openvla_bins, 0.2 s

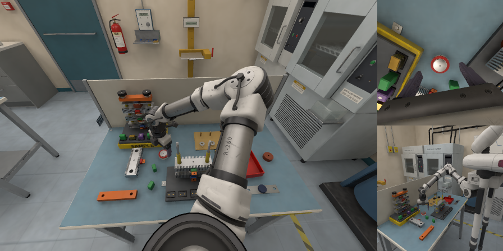R -134 122 714, -1 71 70, 75 47 -47, 91. Base. Camera 645, 0 -72 -69

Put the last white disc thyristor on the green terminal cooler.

128 128 128 128 128 128 210 128 128 128
